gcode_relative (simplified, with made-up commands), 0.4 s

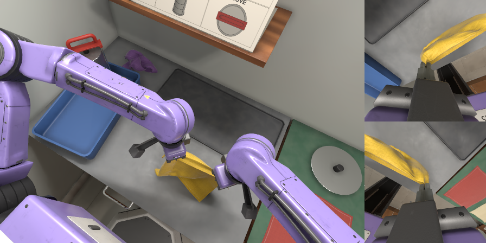R 397 -136 204, 0 0 -100, 77 -63 0, 2. L 381 35 204, 0 0 -100, -64 -77 0, 3. Base. Camera 219 -79 798, 40 22 -89, 55 -84 4

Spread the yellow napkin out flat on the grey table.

T1 G91 G1 X26.9 Y-0.5 Z-5.8 A0.0 B0.0 C0.0 S0.0
T2 G91 G1 X26.9 Y-0.9 Z-5.3 A0.0 B0.0 C0.0 S0.0
